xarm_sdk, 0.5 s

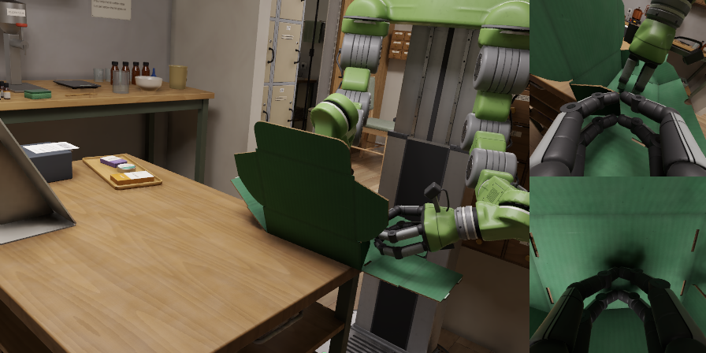R 557 53 876, 0 7 -100, -6 100 7, 0, tips 19 -3 145, 18 6 146, -18 4 146, -18 -5 145. L 554 167 921, 28 -88 -38, -89 -39 25, 0, tips 19 10 143, 18 -5 141, -18 -7 142, -18 7 142. Base. Camera 1355 527 1277, -74 -61 -30, -65 75 9
right.set_servo_cartesian([557.0, 53.2, 876.3, 176.2, 0.2, -176.7])
right.set_gripper_position(0)
right.move_thumb(18.7, -2.8, 145.1)
right.move_index(18.4, 6.5, 145.8)
right.move_middle(-18.4, 4.4, 145.6)
right.move_ring(-18.4, -5.2, 145.3)
left.set_servo_cartesian([554.0, 166.8, 920.7, 146.6, -62.9, -36.1])
left.set_gripper_position(0)
left.move_thumb(18.6, 10.4, 142.5)
left.move_index(18.4, -5.3, 140.5)
left.move_middle(-18.4, -7.5, 141.6)
left.move_ring(-18.4, 7.3, 141.6)
base.move(0.0, 0.0, 0.0)

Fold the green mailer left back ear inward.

right.set_servo_cartesian([555.1, 51.6, 858.2, 176.4, -0.3, -177.0])
right.move_thumb(18.7, 18.9, 132.1)
right.move_index(18.4, -27.7, 124.6)
right.move_middle(-18.4, -27.5, 124.7)
right.move_ring(-18.4, 25.3, 125.4)
left.set_servo_cartesian([553.2, 184.4, 910.5, 145.8, -62.8, -35.5])
left.set_gripper_position(135)
left.move_thumb(18.7, 16.2, 146.6)
left.move_index(18.4, -20.3, 148.4)
left.move_middle(-18.4, -16.2, 146.8)
left.move_ring(-18.4, 16.0, 146.7)
base.move(-0.1, 0.0, 0.0)
